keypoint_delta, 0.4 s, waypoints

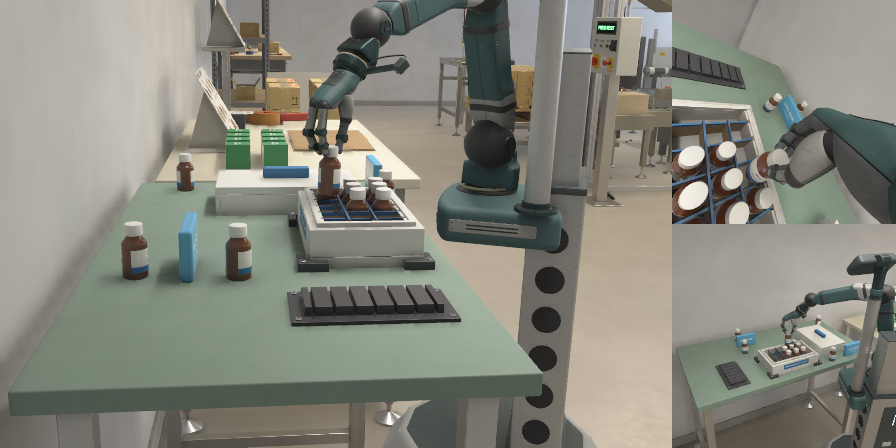R -6 221 1369, 0 100 0, -71 0 -70, 21, tips 15 28 125, 21 64 126, 4 63 125. Base. Camera 393, 0 26 97, 100 -2 0

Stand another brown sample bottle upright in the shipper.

R495517502496500485515500508t501513497i499491497m500497499 B500500500
